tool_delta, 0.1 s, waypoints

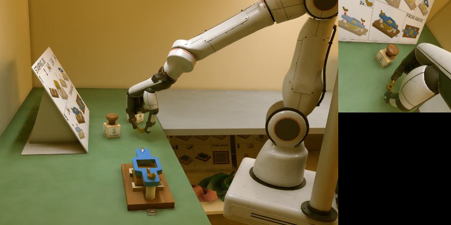R -70 416 1150, -1 100 2, -82 -2 58, 18, tips 21 38 177, 22 91 178, 10 63 90, -14 58 81, -31 59 73. Base. Camera 467, 2 30 95, 100 -7 0

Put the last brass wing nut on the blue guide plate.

R524483470500500500485t501514496i502487497m499501500r500501500l501500500 B500500500
